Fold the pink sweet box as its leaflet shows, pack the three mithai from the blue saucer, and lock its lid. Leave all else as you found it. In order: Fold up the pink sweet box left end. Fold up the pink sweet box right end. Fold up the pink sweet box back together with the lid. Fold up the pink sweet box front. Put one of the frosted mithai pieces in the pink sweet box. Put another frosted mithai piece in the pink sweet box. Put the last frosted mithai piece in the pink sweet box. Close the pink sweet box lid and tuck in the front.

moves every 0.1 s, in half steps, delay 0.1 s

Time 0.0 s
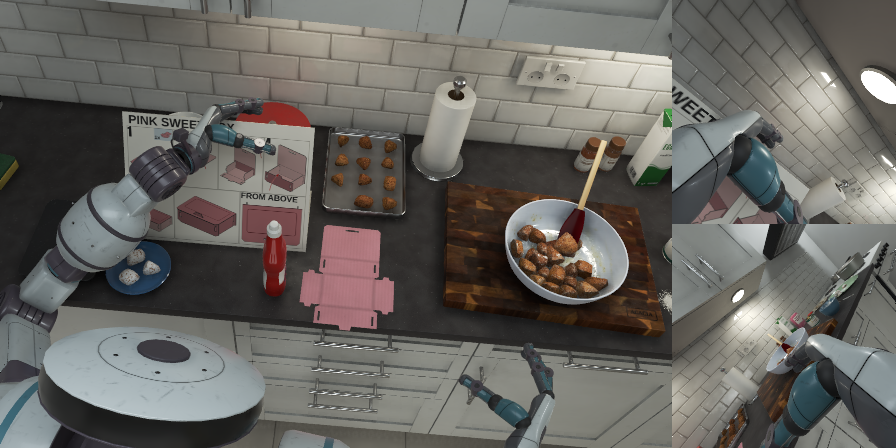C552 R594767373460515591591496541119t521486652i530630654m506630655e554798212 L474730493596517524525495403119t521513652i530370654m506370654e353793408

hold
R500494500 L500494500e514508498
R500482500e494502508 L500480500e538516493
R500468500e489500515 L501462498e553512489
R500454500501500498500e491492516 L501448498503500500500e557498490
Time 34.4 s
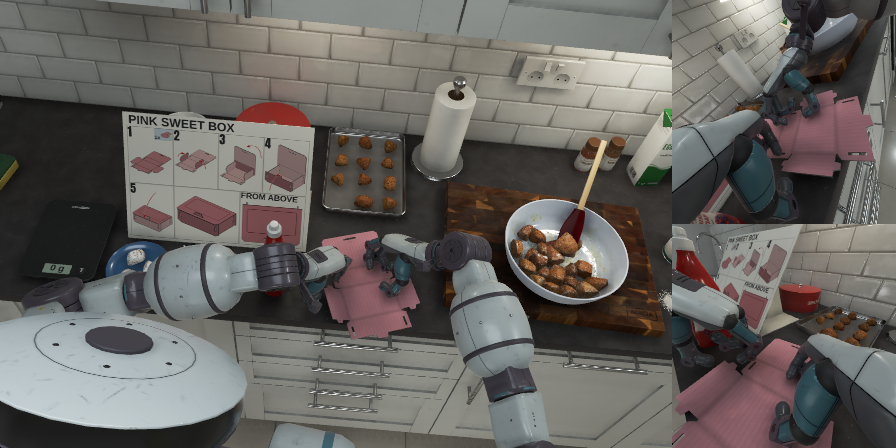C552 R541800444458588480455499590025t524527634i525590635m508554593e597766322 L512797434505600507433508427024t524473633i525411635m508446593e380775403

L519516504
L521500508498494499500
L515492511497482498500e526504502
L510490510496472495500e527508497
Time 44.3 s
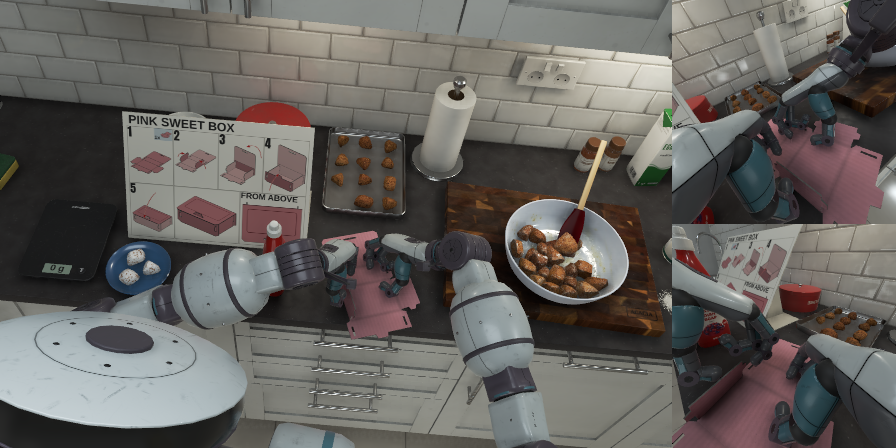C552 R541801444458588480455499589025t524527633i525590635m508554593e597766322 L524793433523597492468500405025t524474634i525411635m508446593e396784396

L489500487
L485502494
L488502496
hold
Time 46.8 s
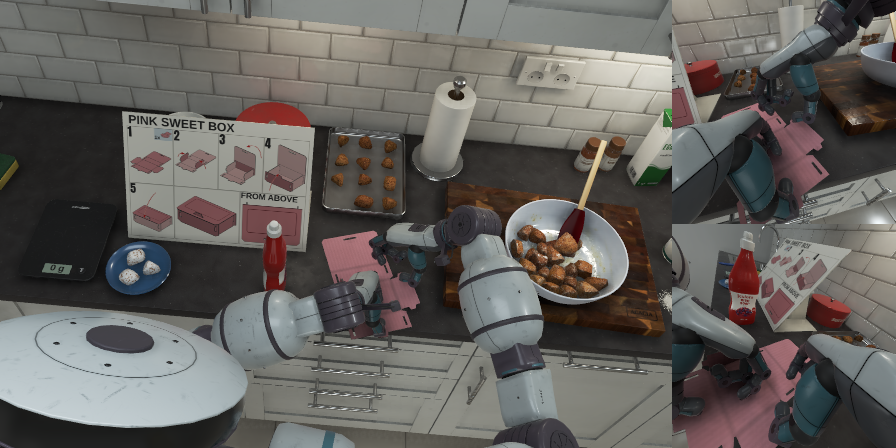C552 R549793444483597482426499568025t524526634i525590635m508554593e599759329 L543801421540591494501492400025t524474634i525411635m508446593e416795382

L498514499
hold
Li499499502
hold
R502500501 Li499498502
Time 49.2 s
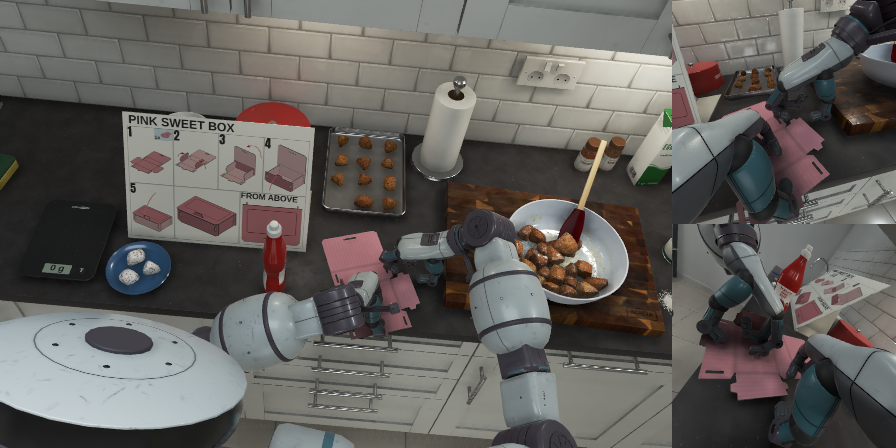C552 R559799445491600503405491531025t524526634i525590635m508554593e599759329 L543801421541591495501494400025t524474634i525411635m508446593e415795382

R491512499
R486510499 Li498493504
R484506498
R485506497
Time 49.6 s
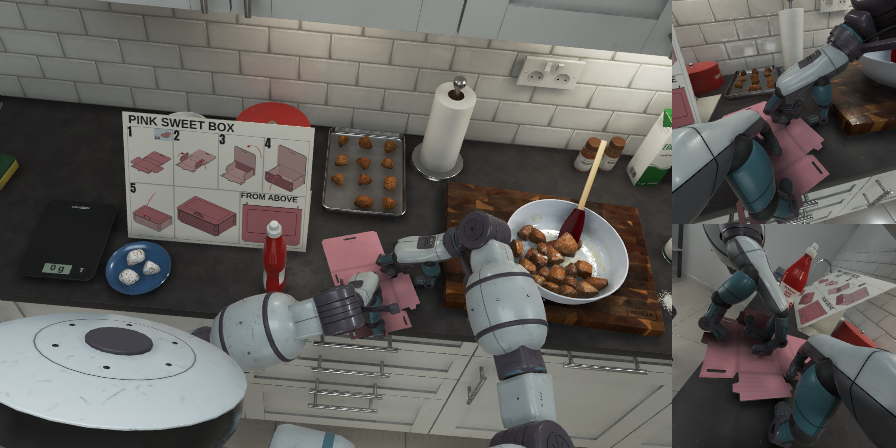C552 R557801445492600503405491530025t524526633i525590635m508554593e598761329 L543801421541591495501494400025t524474634i525411635m508446593e415795382

R491506499
hold
hold
R493506500
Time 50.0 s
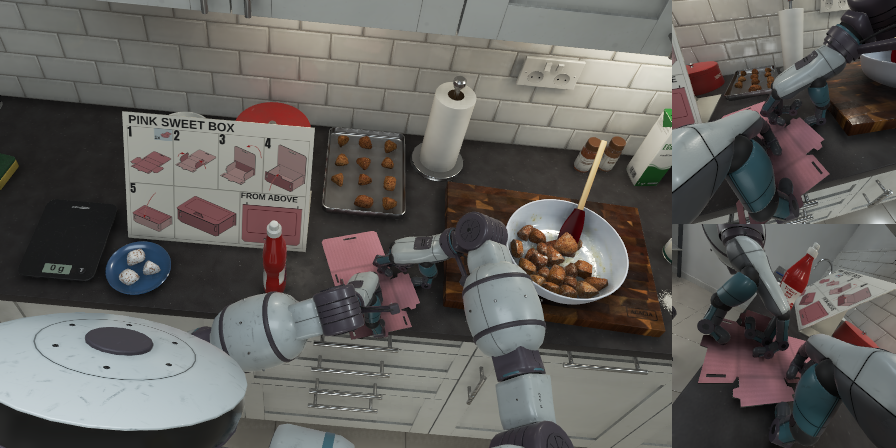C552 R556801444492600503405491530025t524526633i525590635m508554593e598761329 L543801421541591495501494400025t524474634i525411635m508446593e415795382

R490506500t501501500
Li498493504
R497506500
hold
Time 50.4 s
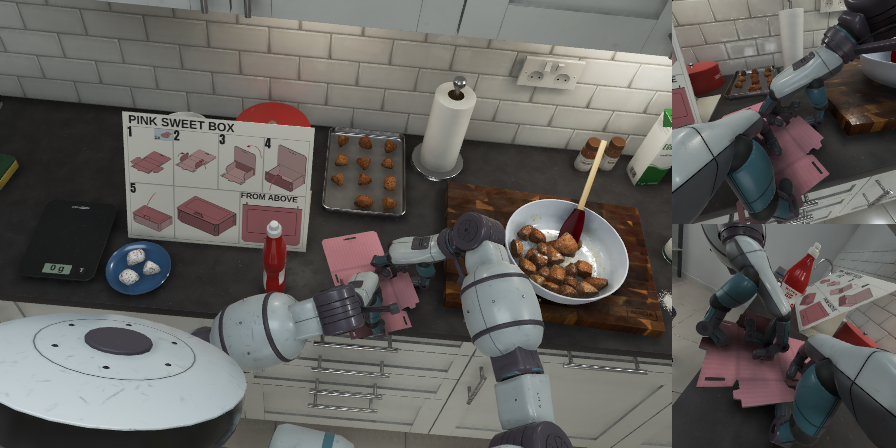C552 R554801444492600503405491530025t524527633i525590635m508554593e598761329 L543801421541591495501494400025t524474634i525411635m508446593e415795382

Li498492503
hold
R496504499
R493504500
R494506501
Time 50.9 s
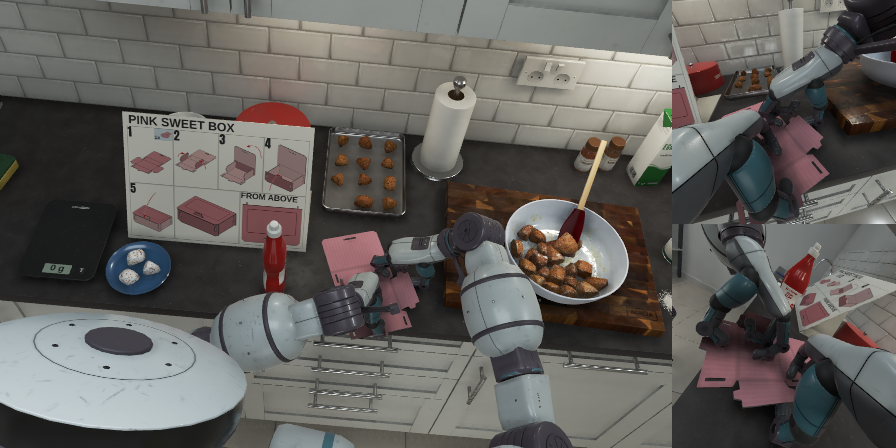C552 R554801444492600503405491530025t524527633i525590635m508554593e598761329 L543801421541591495501494400025t524474634i525410635m508446593e415795382

hold
Li498493504
hold
L499512502
Rt501500501 L499502502
L496492502
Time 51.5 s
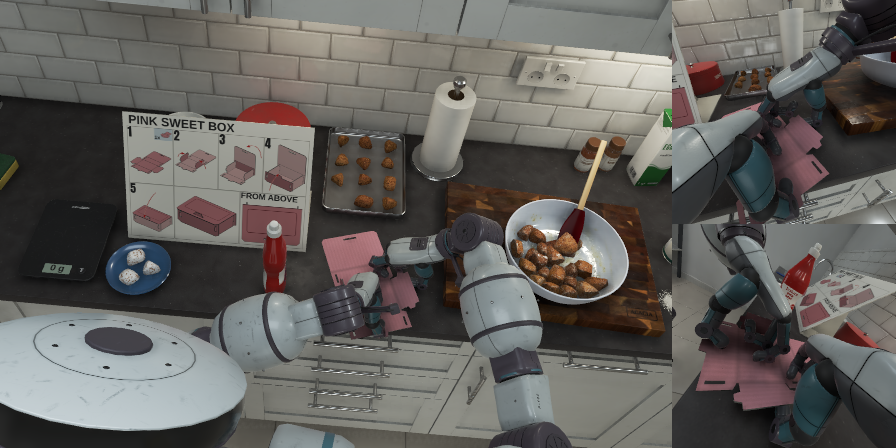C552 R553801444492600503405491530025t524527633i525590635m508554593e598761329 L543801420541591495501494400025t524474634i525410635m508446593e415795382

L484492498
L475500494i499498501
L481510496i499501499
R500504500499502502500 L491518499i500503499
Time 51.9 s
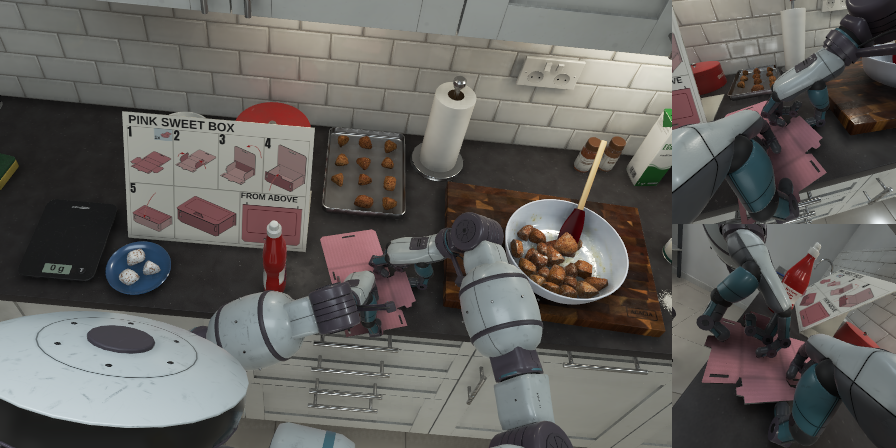C552 R553801444492600503405491530025t525527633i525590635m508554593e598761329 L540799420540591494501493400028t524474634i523404639m508446593e413796382

R500502503499512502500 L497520500i500503499
R504496505499522502500 L500520500i500503499
R501486506496528502500
R498480506495532504500 L501516496i499502501
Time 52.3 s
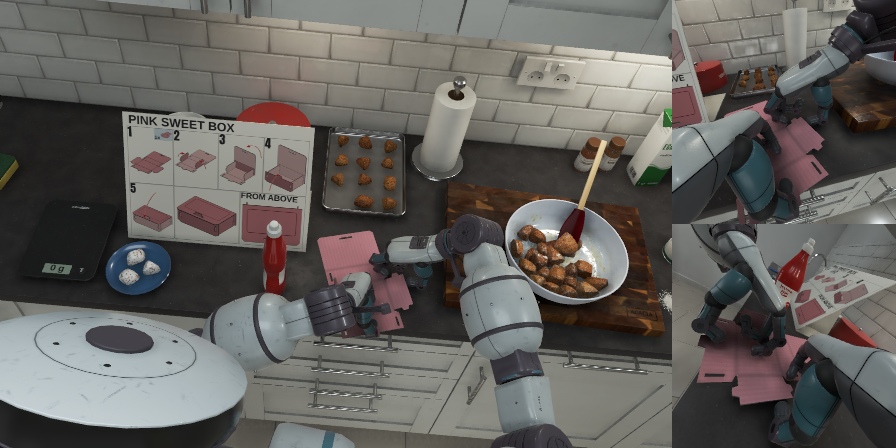C552 R553801444492600503407491536025t525527634i525590635m508554593e599761327 L539800420541591495501494400027t524474634i524408636m508446593e412796381

R494482505492528504500t499500499
R495488504491520506500
R495490504491518506500 Li499501502
R496490502491518506500
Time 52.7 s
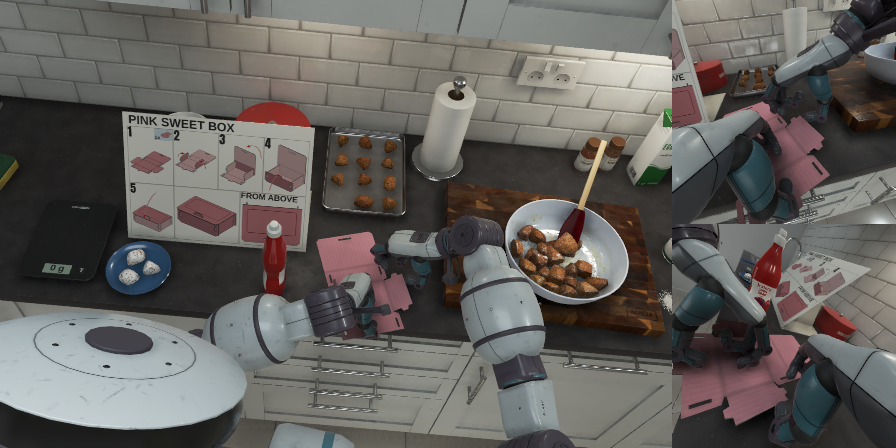C552 R552797445489599498417492556025t524527633i525590635m508554593e600761325 L539801420541591495501494400025t524474634i525410634m508446593e411797381

R494492501491518506500 Li499500502
R493494502490518507500 L501514496497500500500
R492496501487518508500t501500500
R492496501487520508500 Li499499503
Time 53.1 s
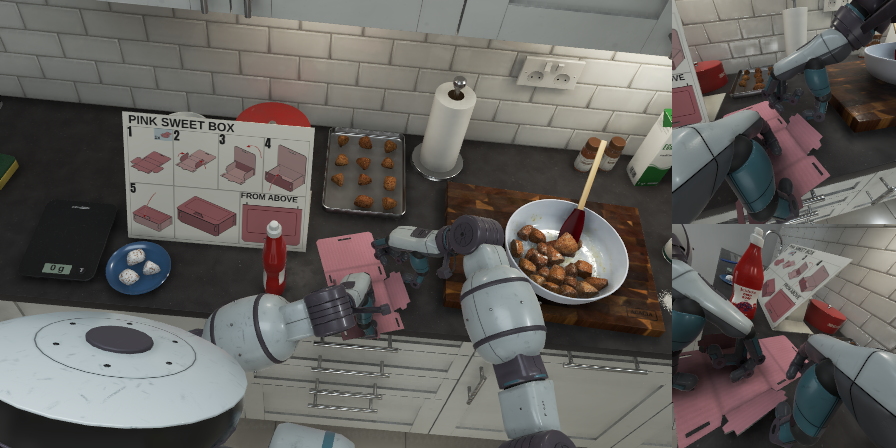C552 R551795445484598493426493567025t523527633i525590635m508554593e600761325 L538801420541591495501494400025t524474634i525411634m508446593e411797381

R487498501486524509500
R483500500485526514500e503500492
R478508496484526515500
R478514496484528518500t501500501
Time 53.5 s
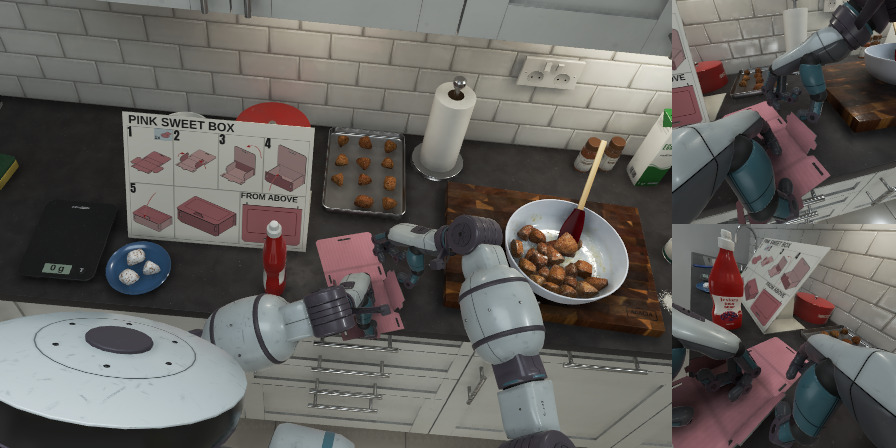C552 R548793445475596485439496579025t524527633i525590635m508554593e600761325 L538801420541591495501494400025t524474634i525411635m508446593e411797381

R481520496484528518500
R484522498487526518500 Li498498503
R487526498492516511500
R487524498 Li498497503
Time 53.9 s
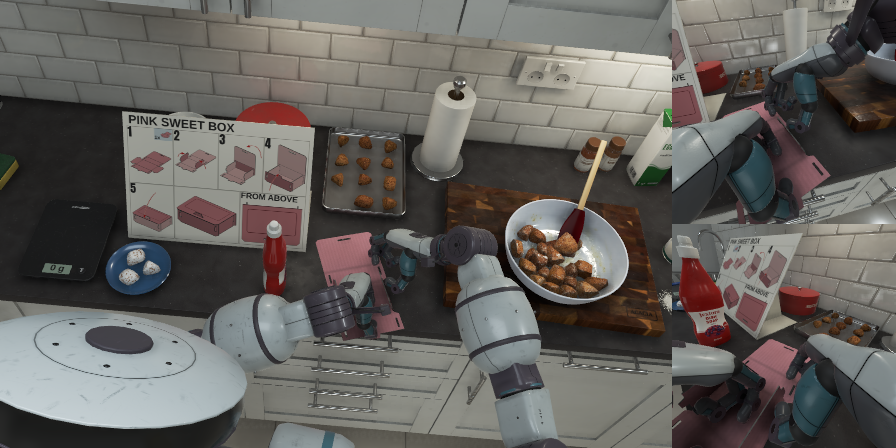C552 R543796444459589481457500590025t524526634i525590635m508554593e599764322 L538801420541591495501494400025t524474634i525411635m508446593e411797381

R491520499
R496516499
R496514499
hold
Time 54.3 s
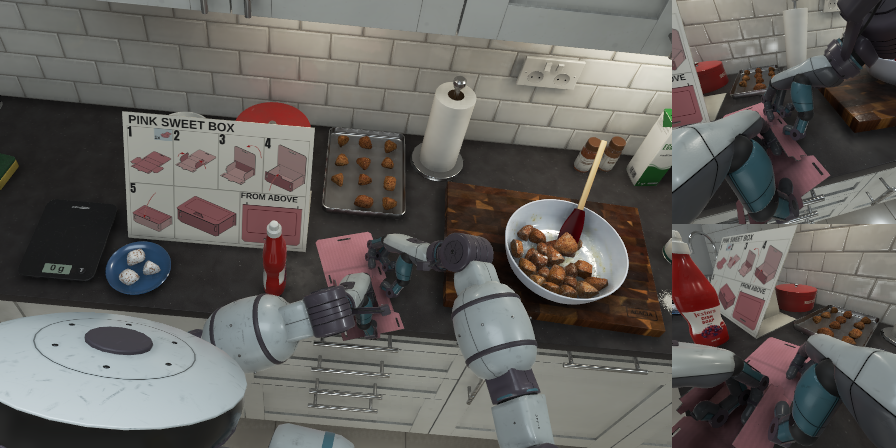C552 R541799443457588480459500591025t525527633i525590635m508554593e598765321 L538801420541591495501494400025t524474634i525411635m508446593e411797381

hold
Rt499499502
hold
Rt498499502 Li498497503
hold
Rt498499503
hold
hold
Rt498499503
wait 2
Li498497503
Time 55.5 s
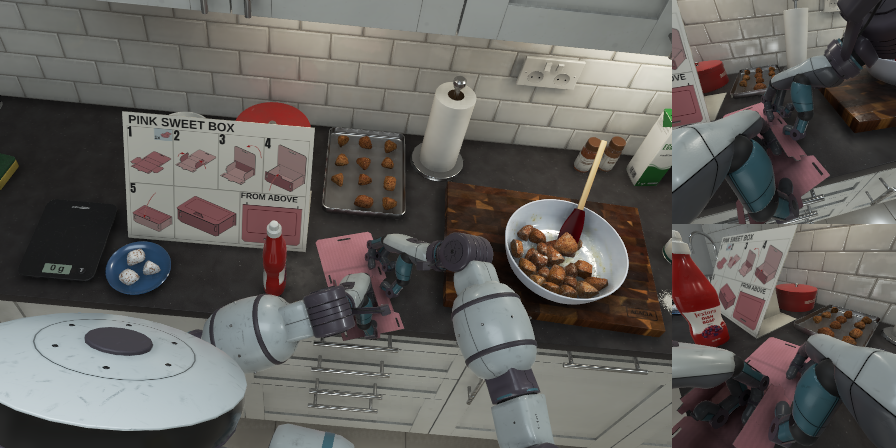C552 R541799443457588480459500591025t524527633i525590635m508554593e598765321 L538801420541591495502494400025t524474634i525410635m508446593e411797381

hold
Rt498498503 Li498496503
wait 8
Rt497498503 Li498496504
hold
hold
Rt498498502
hold
hold
hold
hold
hold
Li498496503
hold
hold
hold
hold
R499512502
R503502502
R508490503504498498500
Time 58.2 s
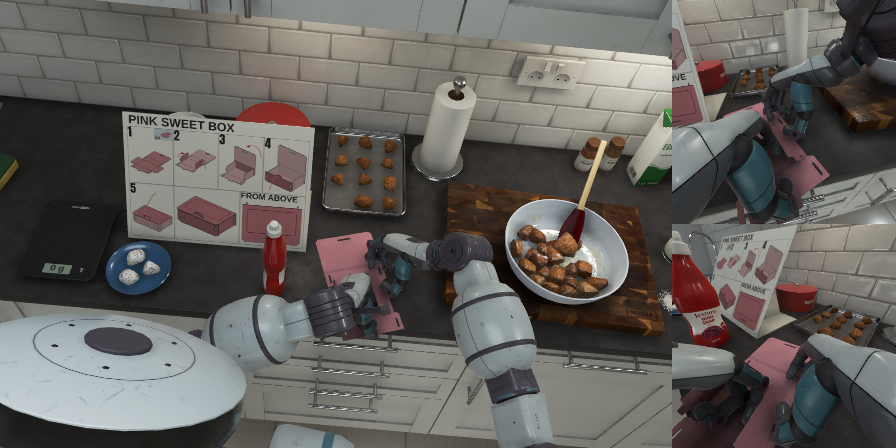C552 R541799443457588480459501591025t524527633i525590635m508554593e598765321 L538801420541591495502494400025t524474634i525410635m508446593e411797381

R515482503508490493500t499498501
R519476504512480487500
R521480505515476483500t501501499
R522486507515474483500t502502498
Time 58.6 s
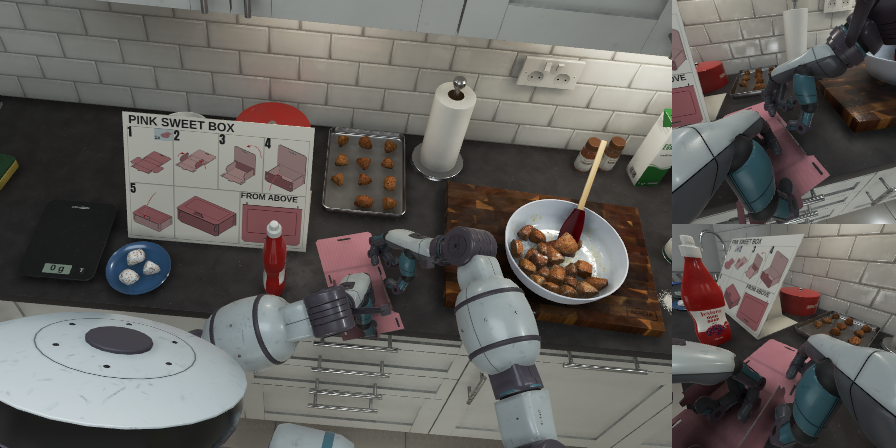C552 R544795444463591482452498588027t522525635i525590635m508554593e600763322 L538801420541591495501494400025t524474634i525410635m508446593e411797381

R520494503508472486500
R514496501504472488500
R511498498503474490500
R511498498503476490500
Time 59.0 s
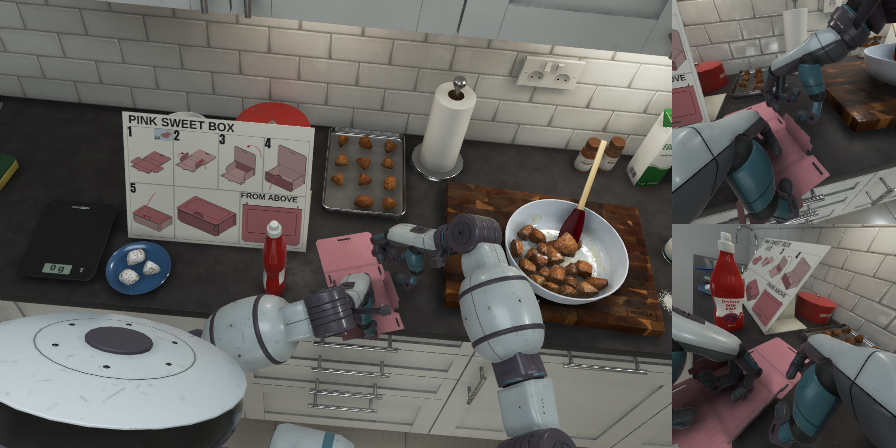C552 R548793444477596483435498576025t524527633i525590635m508554593e600760326 L538801420541591495501494400025t524474634i525410635m508446593e411797381

R506500499502484494500 Li498496502
R502502501
hold
hold
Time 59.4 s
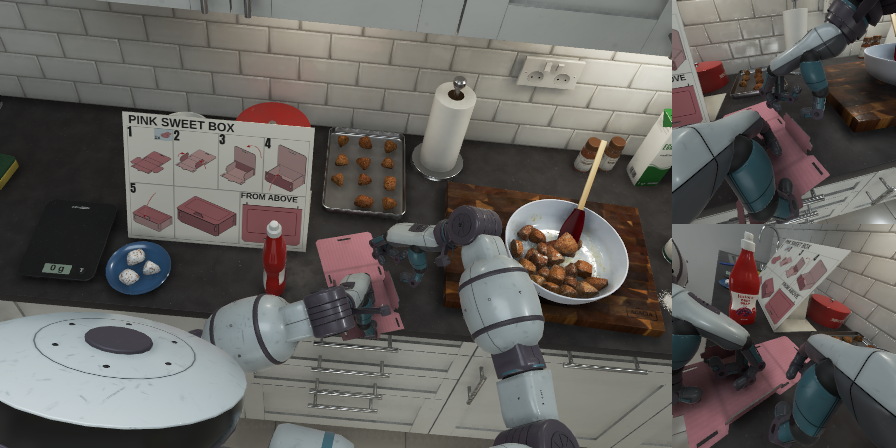C552 R550793444483597483426499568025t524527633i525590635m508554593e600759329 L538801420541591495501494400025t524474634i525410635m508446593e411797381

hold
hold
R502504501
R502506501
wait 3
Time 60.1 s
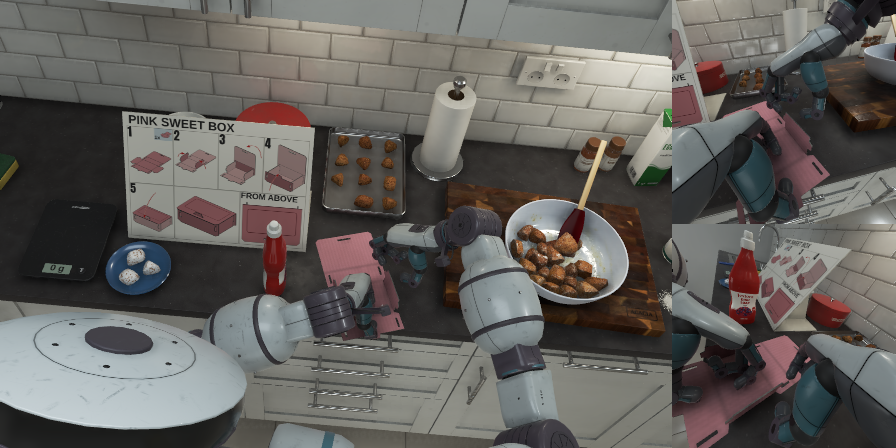C552 R550793444483597483426500568025t524527633i525590635m508554593e599759329 L538801420541591495501494400025t524474634i525410635m508446593e411797381

R485502497498502499500 L501498498e501496506
R472502494498504499500 L500484497e505492511
R478502496 L493484500497502500500i499497502
L484488498498504499500i500502499
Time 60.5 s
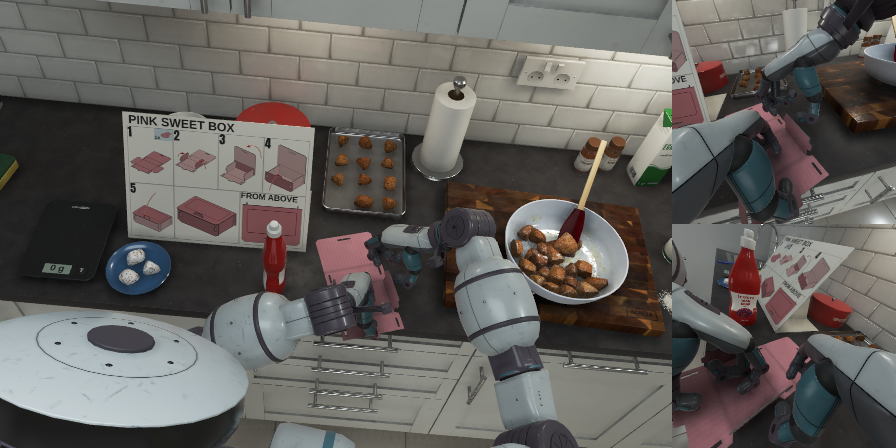C552 R546793443484597482428500569025t524527633i525590635m508554593e599759329 L538799419541591494501493400027t524474634i524407637m508446593e412796382

L478500496i500503498
R500502500500502503500 L479510495i501503498
R508506506502514504500 L488518496
R516510509504524508500 L497524498
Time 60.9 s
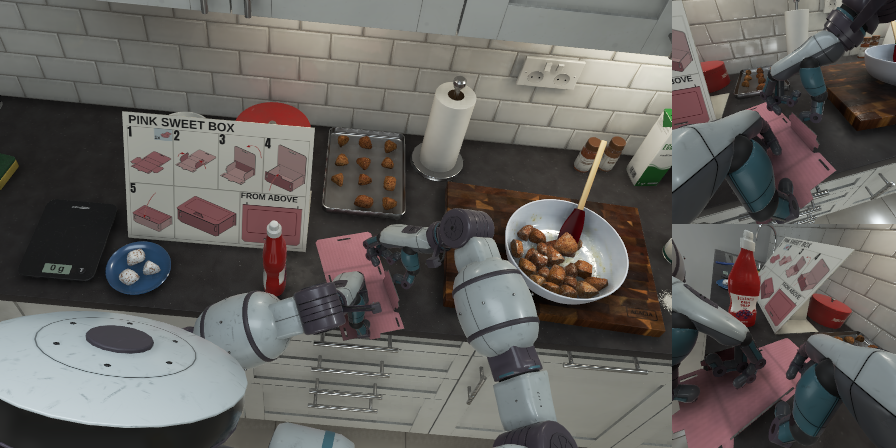C552 R546793443482597483429499570025t524527633i525590635m508554593e599760328 L534799419541591493500493400026t524474634i525410635m508446593e408796382

R512508507505518506500 L501520498
R502504501 L501514498
R491500499500500500500 L501514498
R482500497497500500500
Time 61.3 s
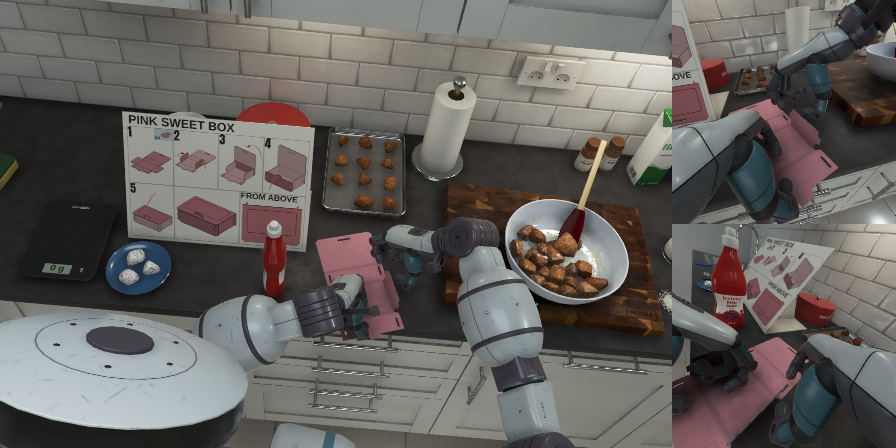C552 R547794444478597487437495577025t524527633i525590635m508554593e600761324 L534801419541591494500493400025t524474634i525410634m508446593e406797381

R484500498495506504500 Li499500502
R487502498492512507500
R487504498491516509500
R486506499490516510500 Li498499503
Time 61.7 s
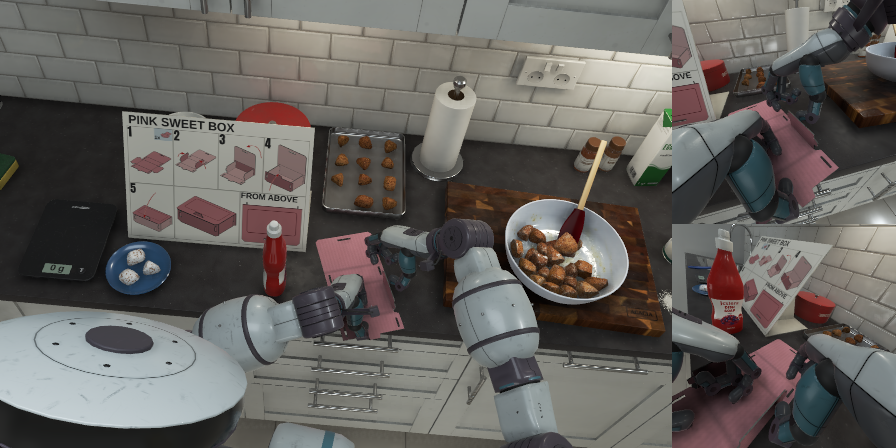C552 R544794443474595484441497581025t524527633i525590635m508554593e600762324 L534801419541591494500494400025t524474634i525411634m508446593e406797381

R486510499491520513500
R484516498489522515500
R485522497489520515500
R487522498491518513500
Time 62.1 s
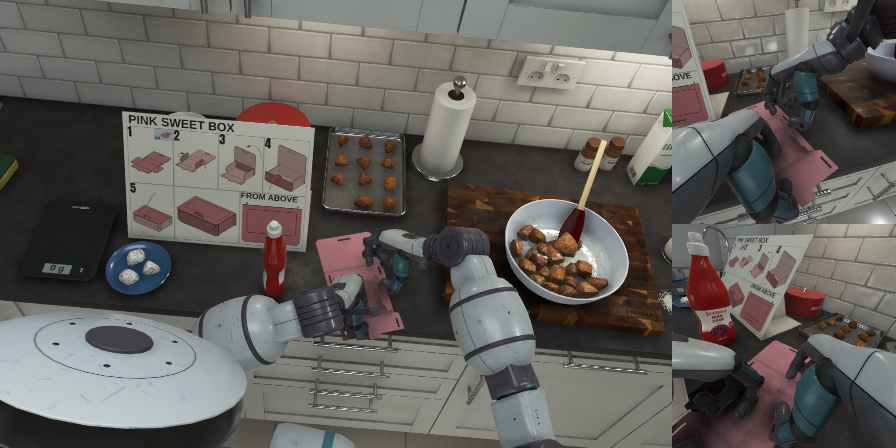C552 R540796443462591482454499589025t524527633i525590635m508554593e599764322 L534801419541591494500494400025t524474634i525411634m508446593e406797381

R487526498494512508500 Li498498503
R488526499
R493518500
Rt500500501
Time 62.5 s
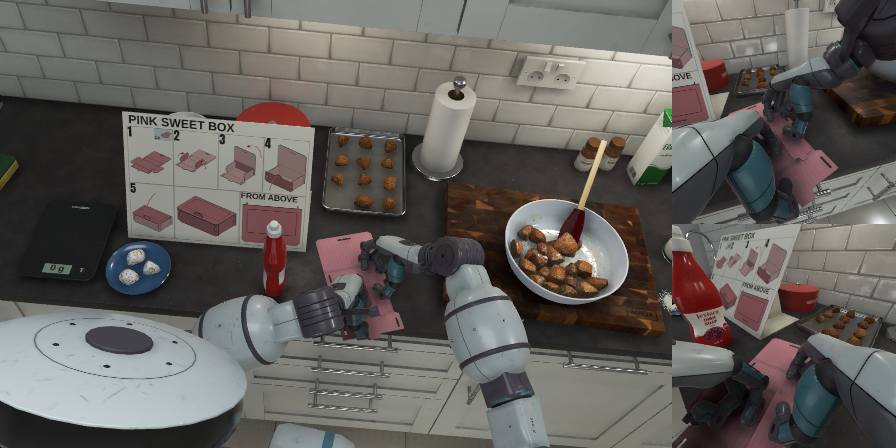C552 R537800442457588481461500592025t524527632i525590635m508554593e597767320 L534801419541591494500494400025t524474634i525411635m508446593e406797381

hold
Rt500499502
hold
Li498498503
hold
Rt500499502
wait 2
Rt499499503
hold
Rt499498503
hold
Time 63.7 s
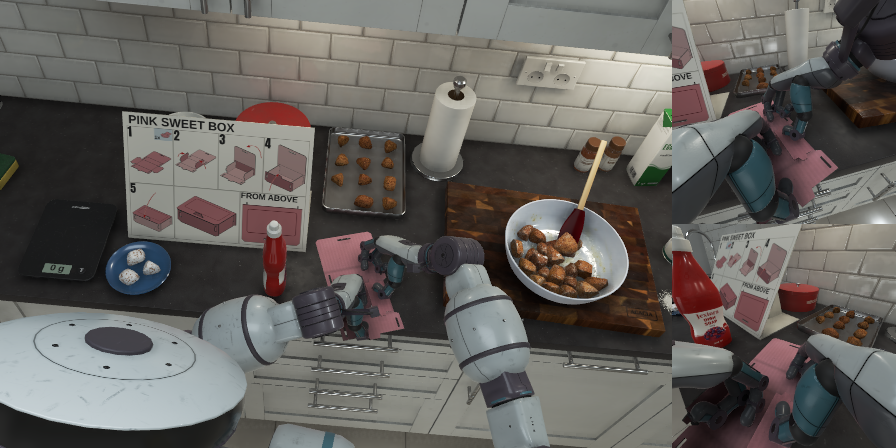C552 R537800442457588481461500592025t524527633i525590635m508554593e597767320 L534801419541591494500494400025t524474634i525410635m508446593e406797381

Rt500498502
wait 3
Li498497503
R498510499
R503500500e507492498
R509488501501498498500
R515478503506490492500
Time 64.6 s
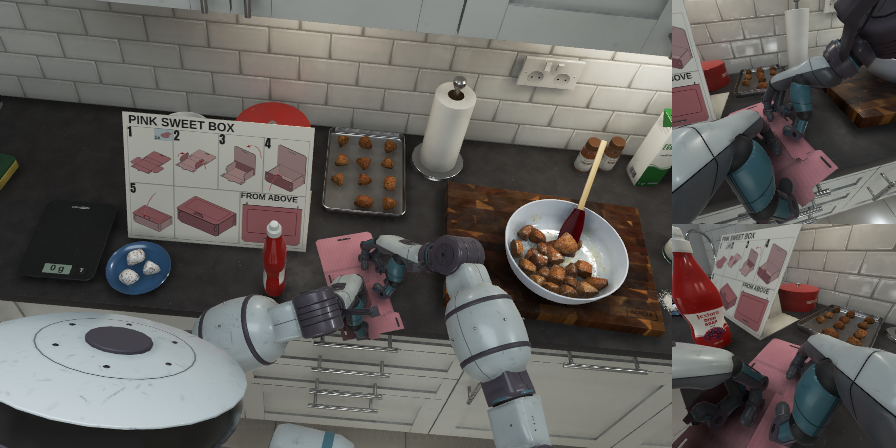C552 R537799442457588481460501592026t524526635i525590635m508554593e598766320 L534801419541591494500494400025t524474634i525411635m508446593e406797381

R519472504511480488500t500499500
R521478505513474485500t500500499
R521486505513474485500t500501498
R515494503508484489500
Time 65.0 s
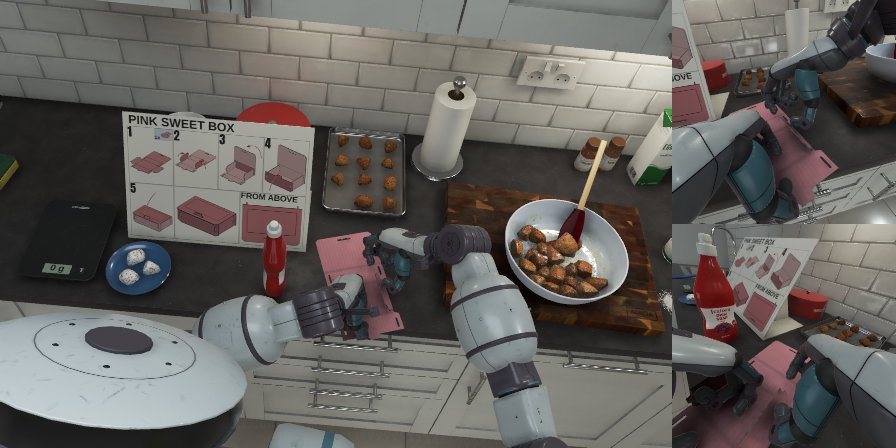C552 R542794443469593483447497585026t524526635i525590635m508554593e600763323 L534801419541591494500494400025t524474634i525411635m508446593e406797381

hold
R502500501 Li498496503
hold
hold
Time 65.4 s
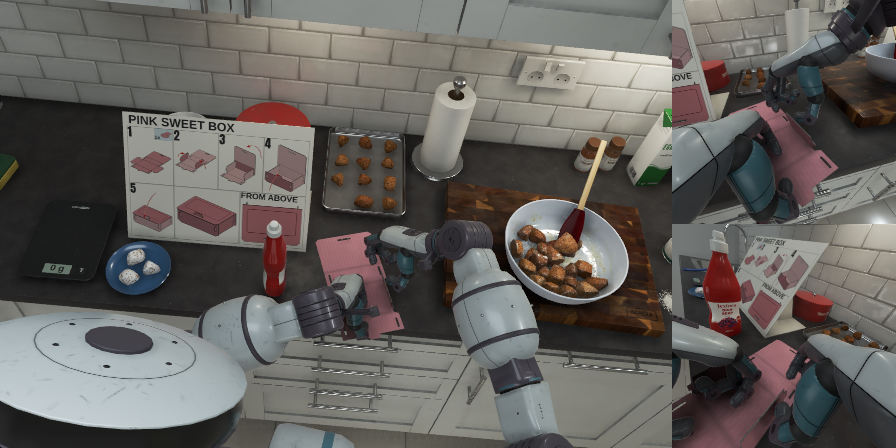C552 R543794443473595484443497582025t524526633i525590635m508554593e600761324 L534801419541591494500494400025t524474634i525411635m508446593e406797381

hold
R507502500502490497500
R510500500503478492500
R511498498503472490500
R510500497503474490500
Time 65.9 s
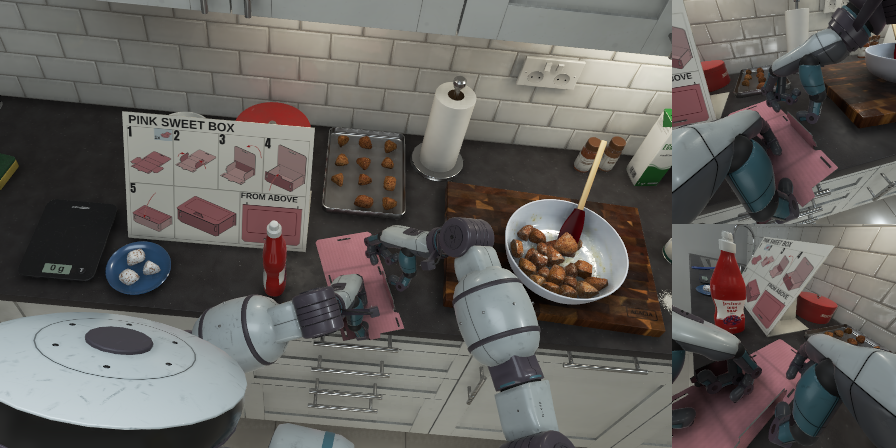C552 R544793443476596484437498577025t524526633i525590635m508554593e600761326 L534801419541591494500494400025t524474634i525410635m508446593e406797381

R506500499500484493500
hold
hold
hold
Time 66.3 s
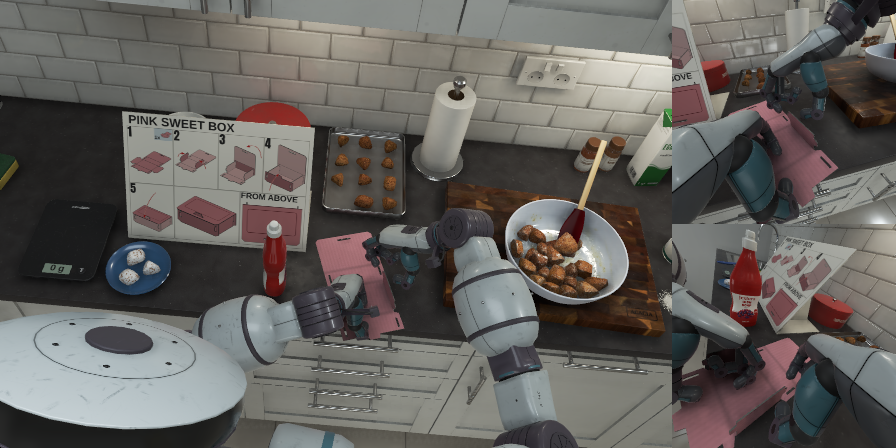C552 R546793443484597482427500569025t524526633i525590635m508554593e599759329 L534801419541591494500494400025t524474634i525411635m508446593e406797381

R500502493 Li498496503
R499502482
R504502468500500503500
R509502460
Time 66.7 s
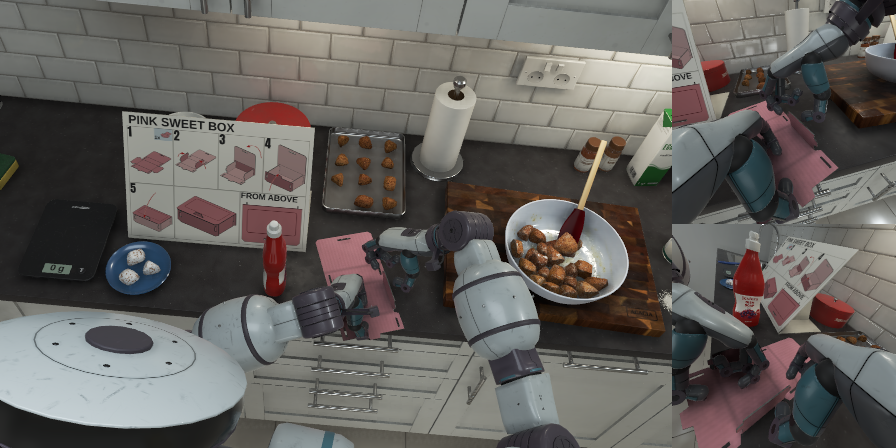C552 R545793440484597482427500569025t524526633i525590635m508554593e600759327 L534801419541591494500494400025t524474634i525411635m508446593e406797381

R514502468500500500500 Li498495503
R513502485
R513502499
R510502503
